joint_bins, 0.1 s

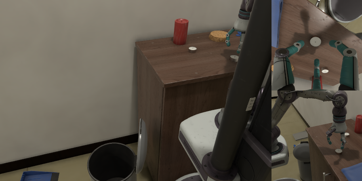R joints 33 29 76 74 -123, 398 -219 870, 1 -1 -100, 0 100 -1, 66, tips 0 -40 123, 34 20 123, -34 20 123. Torso joints 435. Camera -349 445 1297, 78 -21 -59, -27 -96 -2

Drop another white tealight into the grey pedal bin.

128 130 131 123 128 129 128 132 128 124 125 128 131 125 128 128
